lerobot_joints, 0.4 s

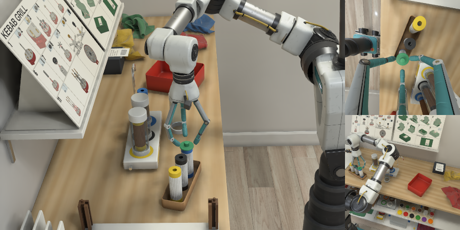R joints 123 14 -104 90 -64 84 -88, 477 81 143, 0 0 -100, 93 -36 0, 45, tips 0 -30 199, 26 15 199, -24 14 200. Torso joints 269. Base. Camera 401 1331 1042, 8 -84 -54, -100 -6 -5
{"j1.pos": 123.1, "j2.pos": 13.9, "j3.pos": -104.2, "j4.pos": 90.2, "j5.pos": -64.0, "j6.pos": 83.7, "j7.pos": -87.6, "grip.pos": 26, "thumb_x.pos": 0.0, "thumb_y.pos": -29.6, "thumb_z.pos": 199.4, "index_x.pos": 25.9, "index_y.pos": 14.6, "index_z.pos": 199.3, "middle_x.pos": -24.0, "middle_y.pos": 13.6, "middle_z.pos": 199.9, "t1.pos": 268.9, "forward.pos": 0.0, "left.pos": 0.0, "turn_left.pos": 0.0}

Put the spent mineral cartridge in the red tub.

{"j1.pos": 125.9, "j2.pos": 21.0, "j3.pos": -103.7, "j4.pos": 86.6, "j5.pos": -62.6, "j6.pos": 89.7, "j7.pos": -96.5, "grip.pos": 26, "thumb_x.pos": 0.0, "thumb_y.pos": -29.5, "thumb_z.pos": 199.4, "index_x.pos": 26.5, "index_y.pos": 14.7, "index_z.pos": 199.3, "middle_x.pos": -24.8, "middle_y.pos": 14.6, "middle_z.pos": 199.8, "t1.pos": 270.4, "forward.pos": 0.1, "left.pos": 0.0, "turn_left.pos": 0.0}
